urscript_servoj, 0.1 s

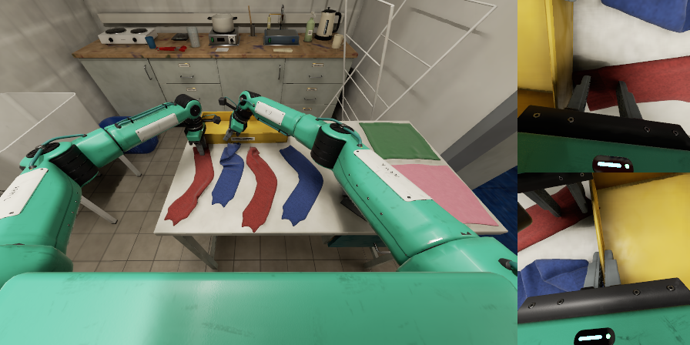R joints 77 -5 -83 36 -74 64 -60, 750 150 900, -2 57 -82, 100 3 0, 5. L joints 74 36 -80 75 77 -87 -51, 699 253 876, 0 -1 -100, -100 0 0, 40. Torso joints 641. Base. Head 0 52. Camera 133 2 1425, 62 0 -79, 0 -100 0
servoj([1.3502, -0.0854, -1.4553, 0.6289, -1.2926, 1.1099, -1.0403]) # right
rq_move(244) # right
servoj([1.2843, 0.6247, -1.3879, 1.3159, 1.3462, -1.5208, -0.8952]) # left
rq_move(163) # left
set_torso([0.641])
set_base([0.000, 0.000, 0.0000])
set_head([-0.0010, 0.9007])

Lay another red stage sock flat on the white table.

servoj([1.3508, -0.0842, -1.4571, 0.6325, -1.2957, 1.1060, -1.0386]) # right
rq_move(254) # right
servoj([1.2799, 0.6240, -1.3887, 1.3145, 1.3433, -1.5161, -0.8955]) # left
set_head([0.0003, 0.9007])
